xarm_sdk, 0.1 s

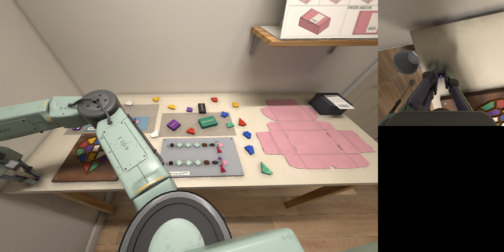R 525 522 799, 1 0 -100, 94 -35 1, 12. Base. Head -11 49. Camera 233 -15 1289, 65 -13 -75, -20 -98 0
arm.set_servo_cartesian([525.3, 522.0, 799.4, 179.6, -0.2, 69.2])
arm.set_gripper_position(88)
base.move(0.0, 0.0, 0.0)
head.move(-11.3, 48.5)

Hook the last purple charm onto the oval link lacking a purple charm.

arm.set_servo_cartesian([525.3, 522.0, 805.9, 179.6, -0.2, 69.2])
arm.set_gripper_position(69)
base.move(0.2, -0.1, 0.0)
